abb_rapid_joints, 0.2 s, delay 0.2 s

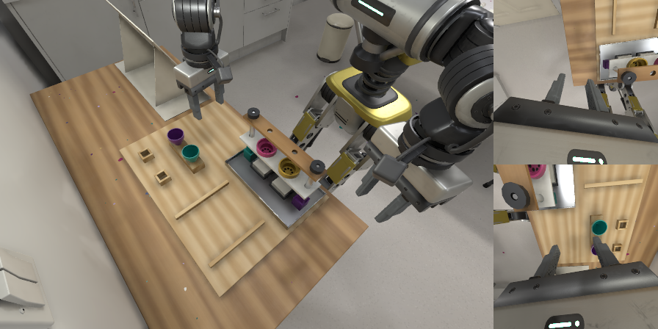R joints 96 17 -92 78 -84 91 129, 495 -45 1001, -1 1 -100, 93 37 0, 63. L joints 94 78 -75 122 94 -103 -144, 360 335 1053, 11 6 -99, -14 -99 -8, 40. Torso joints 416. Base. Camera 627 380 1398, -28 -49 -83, -89 46 3
T_ROB_R: MoveAbsJ [96.1,16.7,-91.5,77.5,-83.8,91.3,129.4], vmax, fine, tool0;
T_ROB_R: g_MoveTo 63.4;
T_ROB_L: MoveAbsJ [93.7,77.7,-74.9,122.4,93.9,-103.5,-143.8], vmax, fine, tool0;
T_ROB_L: g_MoveTo 39.9;
Set_torso [416.1];
Set_base [0.0,0.0,0.0];

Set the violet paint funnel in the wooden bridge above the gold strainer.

T_ROB_R: MoveAbsJ [90.4,15.9,-94.5,62.5,-87.3,86.2,132.3], vmax, fine, tool0;
T_ROB_R: g_MoveTo 63.9;
T_ROB_L: MoveAbsJ [91.2,86.9,-74.7,122.7,88.3,-98.8,-153.5], vmax, fine, tool0;
